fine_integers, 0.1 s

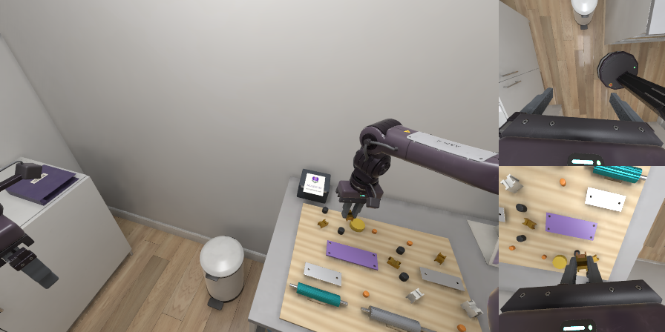R 481 -468 160, -1 1 -100, 35 94 0, 19. L 455 277 349, -1 -1 -100, -71 -70 1, 110. Base. Camera 141 -19 741, 73 -25 -64, -32 -95 1
48051,-46832,16027,-5615,-30771,-62,1871,45532,27705,34862,28858,-12130,-32,11000,0,0,0

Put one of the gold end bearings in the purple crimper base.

47840,-47365,15894,-5634,-30782,-156,1070,45322,27101,35108,28900,-12158,-43,11000,-1381,-2632,-864
